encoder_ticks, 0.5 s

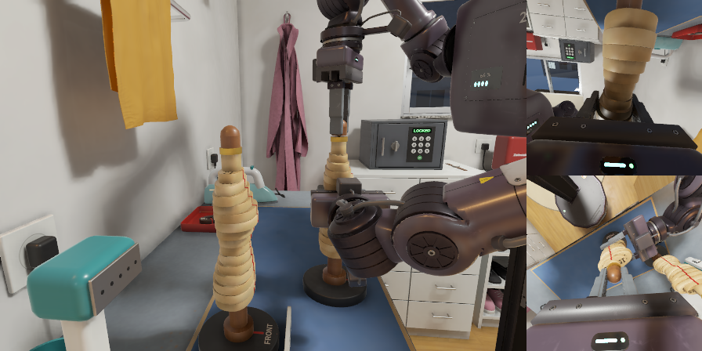R joints 144 9 -129 104 -50 44 -132, 479 -29 322, 0 0 -100, 71 71 0, 24. L joints 71 37 -106 83 4 62 60, 470 -38 202, -35 -94 0, 94 -35 0, 55. Torso joints 836. Base. Camera 731 435 350, -23 -95 -21, -97 24 -2
3684,2149,582,3233,1483,2544,545,24,2851,2472,840,2996,2094,2759,2735,55,836,0,0,2048

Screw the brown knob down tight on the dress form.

3578,2206,708,3211,1306,2471,1220,0,2852,2473,839,2996,2093,2760,2735,45,836,0,0,2048
